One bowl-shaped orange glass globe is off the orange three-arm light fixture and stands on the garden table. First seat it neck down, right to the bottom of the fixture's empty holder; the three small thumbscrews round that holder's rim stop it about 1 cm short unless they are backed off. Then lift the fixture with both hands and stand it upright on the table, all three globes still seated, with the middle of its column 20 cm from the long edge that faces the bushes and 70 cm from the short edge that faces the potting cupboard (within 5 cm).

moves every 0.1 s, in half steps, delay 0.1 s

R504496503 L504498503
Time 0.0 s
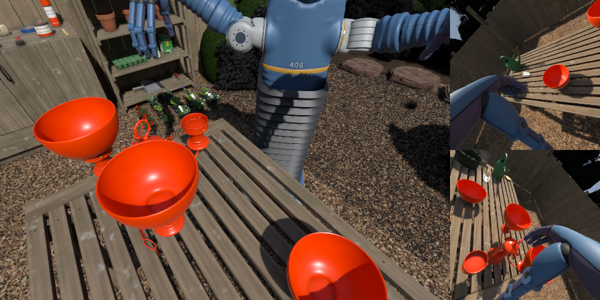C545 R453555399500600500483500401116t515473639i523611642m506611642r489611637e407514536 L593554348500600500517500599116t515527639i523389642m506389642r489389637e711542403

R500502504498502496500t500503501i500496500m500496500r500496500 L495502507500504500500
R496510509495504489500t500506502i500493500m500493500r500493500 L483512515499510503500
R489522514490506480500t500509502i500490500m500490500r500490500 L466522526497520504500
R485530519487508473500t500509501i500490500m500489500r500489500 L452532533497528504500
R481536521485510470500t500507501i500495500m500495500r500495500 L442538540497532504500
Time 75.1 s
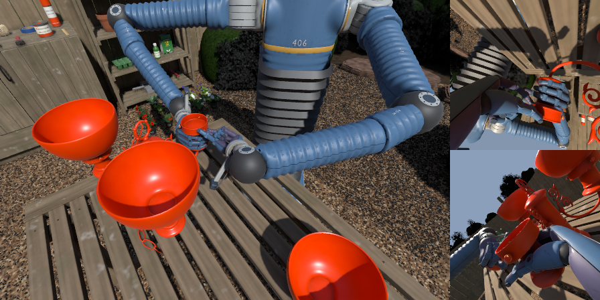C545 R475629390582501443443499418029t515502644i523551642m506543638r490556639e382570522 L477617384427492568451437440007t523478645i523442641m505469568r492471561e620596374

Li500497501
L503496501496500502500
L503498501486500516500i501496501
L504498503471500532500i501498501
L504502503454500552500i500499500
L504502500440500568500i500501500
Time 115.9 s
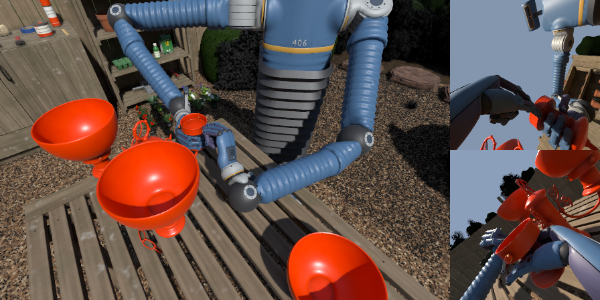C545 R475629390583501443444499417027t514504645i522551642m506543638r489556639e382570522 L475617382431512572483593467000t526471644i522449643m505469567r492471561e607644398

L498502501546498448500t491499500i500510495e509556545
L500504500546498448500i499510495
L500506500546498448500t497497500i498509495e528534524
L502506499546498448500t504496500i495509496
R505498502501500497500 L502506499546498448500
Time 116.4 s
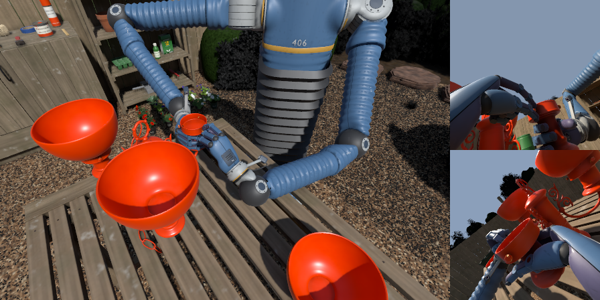C545 R475629390583501444444499417027t514504645i522551642m506543638r489556639e382570522 L475618382438511577533594513000t516472644i526452641m505469567r492471561e615657407

L503506501546498448500t508499500i497500501
L502508504546498448500t509499500i498501501e557482476
L502508504545500446500t510498500i498503501e555476472
L503506505545500446500t503499500i498506499e557456458
L502504508545500446500t497500500i499509497
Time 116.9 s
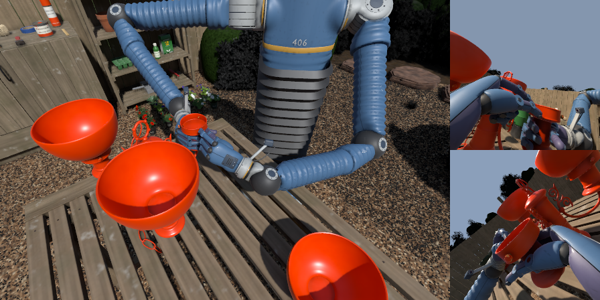C545 R475629390582500443443499418027t515504645i522551642m506543638r489556639e382570522 L475619382442506581570556546000t529471644i522448644m505469567r492471561e631651399

L504502509545500446500t494501500i500510495e554428446
L506502508543500447500t493500500i501509495e541430453
L506502508543500447500t491499500e538410445
L506500508543500447500t491497500i499508495
L506498508544500445500t494496500i497509495
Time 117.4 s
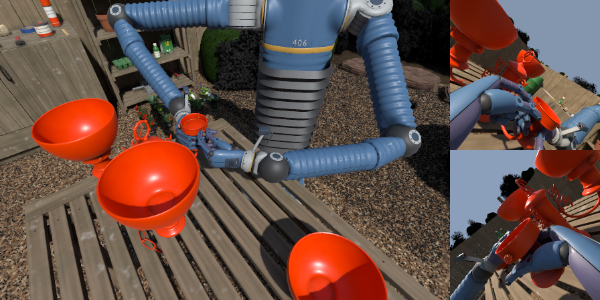C545 R475629390582500443443499418027t515504645i522551642m506543638r489556639e382570522 L475620383443498582582496557000t519473644i525450642m505469567r492471561e643628385

L508498507544500445500t501495500i496509495e513364442
L510498506545500446500t508495500i495510496e502378454
L510498506545502446500e490382462
L508494507543502447500e480396470
L505492506543502447500e476412479
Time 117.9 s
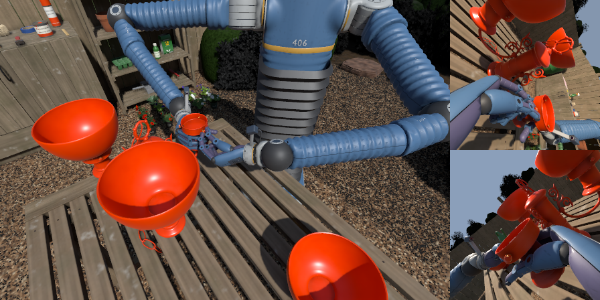C545 R475629390582500443443499418027t515504645i522551642m506543638r489556639e382570522 L477620383441491580566438542000t522473644i522451642m505469567r492471561e645597374

L505492506545502446500e470426484
L504490504545502446500t501497500i502499501e463446489
L504490504545500446500t501496500i504498502e466472495
L504490504545500446500t501495500i504498502e461486497
L502490504546502448500t502494499i503499501e454494498
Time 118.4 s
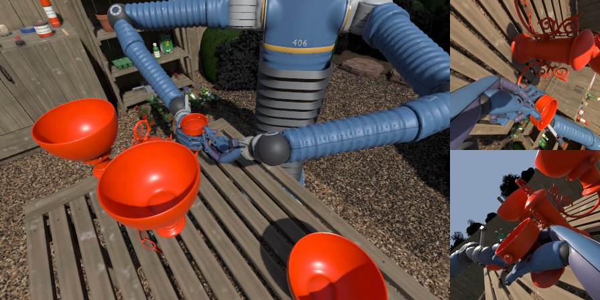C545 R475629390582500443443499418027t515504645i522551642m506543638r489556639e382570522 L478619384436488576527404508000t522473644i524450643m505469567r492471561e639585371

L500490504546502448500t502493499i500501500e451504500
L500492504546502448500t502493499i497502498e451528504
L500492504546502448500e448544508
L500494504547502447500t500502500i496504497e447548511
L502494504547502447500t500503500i496507497e445546512
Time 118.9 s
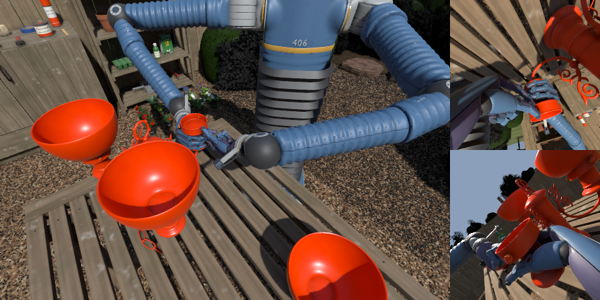C545 R475629390582500443443499418027t515504645i522551642m506543638r489556639e382570522 L478617384430489571481407467000t523470644i524448643m505469567r492471561e629591372

L502494504545502451500t500504500i497509496e446548513
L501494502538500459500i498509497
L499492503528500470500t501499500i500508498
L501492502515500486500t501496500i501507499
hold
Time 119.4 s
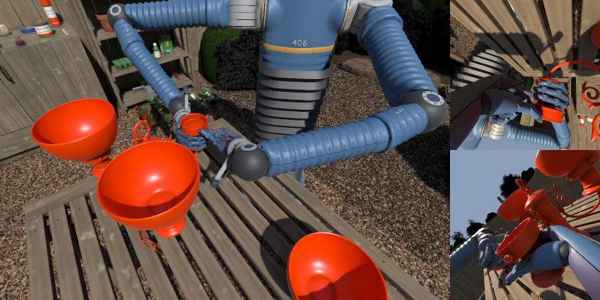C545 R475629390583500444444499417027t515504645i522551642m506543638r489556639e382570522 L477617384427493568452434442000t523475645i521452642m505470567r492471561e622596374

hold
L499496503501502502500
hold
hold
Lt500506500i499491500
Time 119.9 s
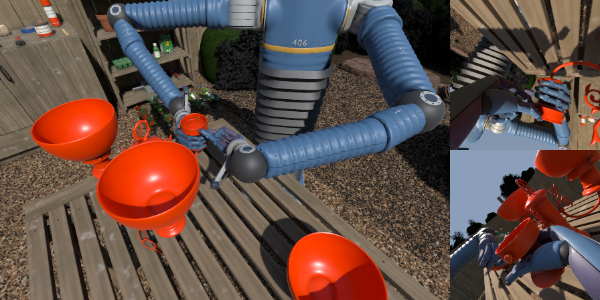C545 R475629390583500444444499417027t515504645i522551642m506543638r489556639e382570522 L478617384427493568450437440000t523474644i524452643m505469567r492471561e621596374

Lt500508500i498491500
Lt499511500i498491500
Lt500503500i500490500
Lt500497500i502490500
Li504490500
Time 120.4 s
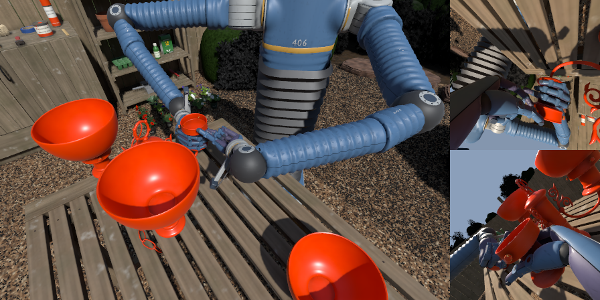C545 R475629390583500444444499417027t515504645i522551642m506543638r489556639e382570522 L477617384427492568451437440013t523483645i522440643m505469567r492471561e621596374

Lt500496500i502499500
Li500503500
hold
Li499503500
hold
